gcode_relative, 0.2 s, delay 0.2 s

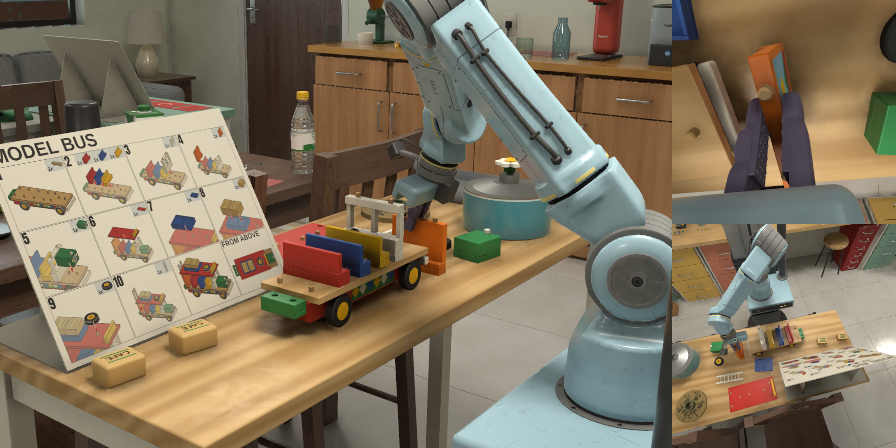R 496 -188 78, 35 0 -94, 1 -100 0, 11. Camera -273 1010 485, 59 -76 -28, -79 -62 0

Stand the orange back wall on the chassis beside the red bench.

G91 G1 X-0.3 Y2.0 Z25.8 A0.0 B0.0 C-0.2 S0.0
